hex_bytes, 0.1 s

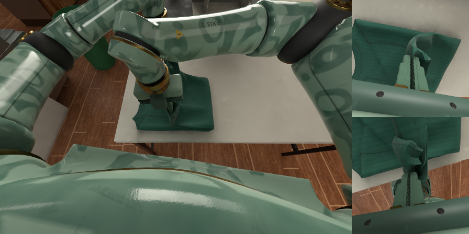R -23 330 177, 17 98 0, 98 -17 -1, 3. L -33 327 393, 17 99 0, 99 -17 -1, 4. Base. Head 8 66. Camera 486, 0 91 41, 100 0 0

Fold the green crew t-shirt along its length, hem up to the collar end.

80579B86F7E67F4801FC77F879286A7E97FC801FEC800800800800800
